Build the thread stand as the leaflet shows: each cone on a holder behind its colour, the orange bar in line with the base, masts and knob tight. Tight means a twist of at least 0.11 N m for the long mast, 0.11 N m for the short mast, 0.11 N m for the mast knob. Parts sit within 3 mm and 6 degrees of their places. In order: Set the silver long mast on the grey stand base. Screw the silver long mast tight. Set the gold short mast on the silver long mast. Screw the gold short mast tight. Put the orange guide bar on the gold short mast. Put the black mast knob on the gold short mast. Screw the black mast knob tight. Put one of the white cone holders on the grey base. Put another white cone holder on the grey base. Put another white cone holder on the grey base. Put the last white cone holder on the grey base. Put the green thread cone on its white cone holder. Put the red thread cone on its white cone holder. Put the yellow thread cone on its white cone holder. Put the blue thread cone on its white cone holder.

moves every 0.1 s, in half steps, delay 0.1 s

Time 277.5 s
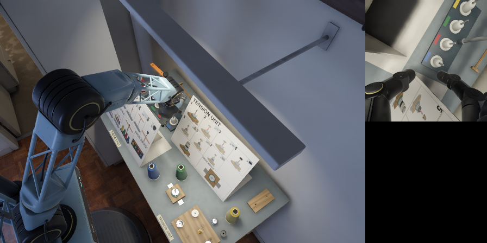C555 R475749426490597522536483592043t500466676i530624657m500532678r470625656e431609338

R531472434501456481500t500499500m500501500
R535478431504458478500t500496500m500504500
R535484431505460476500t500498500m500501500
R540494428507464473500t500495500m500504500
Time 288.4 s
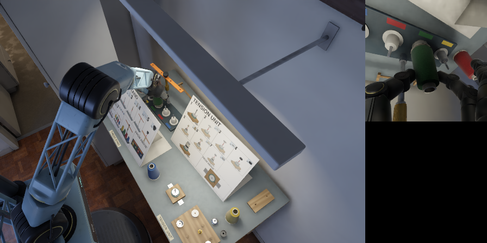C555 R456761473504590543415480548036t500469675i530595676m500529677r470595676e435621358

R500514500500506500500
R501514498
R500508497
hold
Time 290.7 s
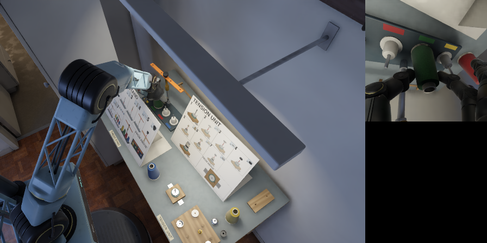C555 R456766473506590543417481553041t500467675i530595676m500531677r470595676e433623363

Rt500499500m500501500
Rt500494500i500505497m500505500r500505497
Rt500492500i500516491m500508500r500516491
Rt500492500i500520488r500520488
Rt500496500i500519488m500504500r500519488
Ri500515489r500515489
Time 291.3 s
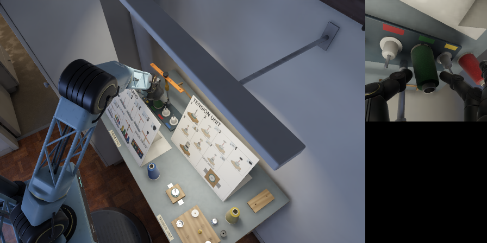C555 R456766473506590543417481553056t500459675i530613665m500538678r470614665e433623363

Ri500510492r500509493
Rt500500501i500507495r500506495
hold
Rr500502498
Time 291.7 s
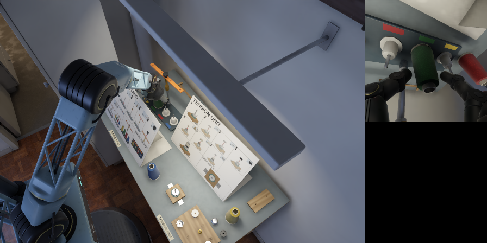C555 R456766473506590543417481553056t500459676i530625657m500539678r470623658e433623363

hold
hold
R500494497
R501484496r500501500
R500478493500496500500
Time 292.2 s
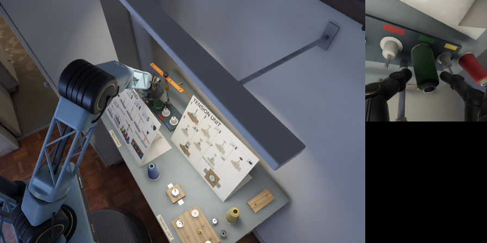C555 R456765473506590543417481553056t500459676i530625657m500539678r470625656e433622362

R500476490502492501500
R498470489503486502500
R495460489502480504500
R493456493503478502500
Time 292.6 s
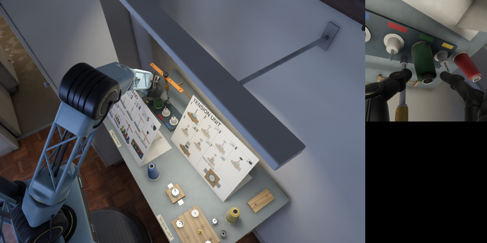C555 R455758471501590544413480544056t500459676i530625657m500539678r470625657e438621354

R490460500503480502500
R484468508502480501500
R481474516501480498500
R479482522501480498500
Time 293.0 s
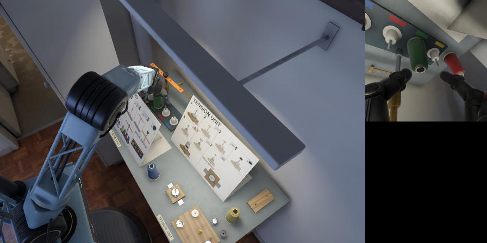C555 R453752472496589545408479532056t500459676i530625657m500539678r470625657e443621349

R476486527502482497500t500499500
R473492534500482493500
R467496545500480490500m500501501
R465506551501478486500
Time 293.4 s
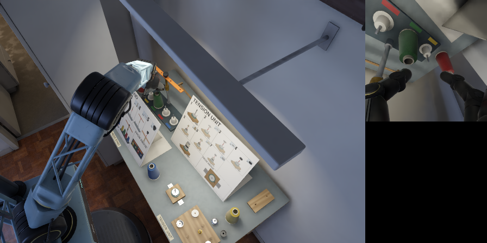C555 R446749479493589545403484517057t500459676i530625657m500539678r470625657e443623353

R468518551502476484500
R473526544502474480500t500498500m500501500
R482534539504474478500
R483540530504474478500
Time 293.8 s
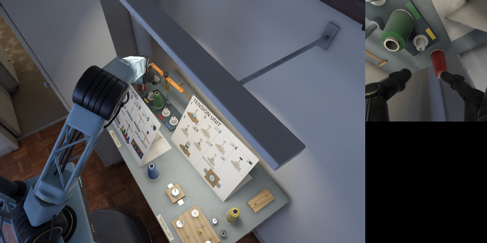C555 R441754489497589545400498498059t500458676i530625657m500540678r470625657e440628363

R485548524502472480500
R482546524505470484500
R480544525504468488500
R477534525504470495500
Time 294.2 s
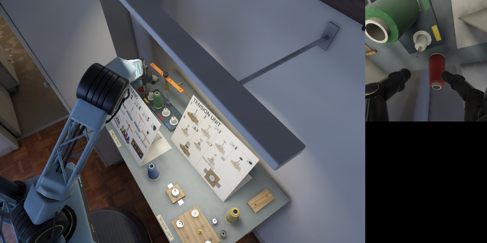C555 R437764495497589546403510476060t500457676i530625657m500541678r470625657e441634370

R480526525501476498500
R488514516502484501500
hold
hold
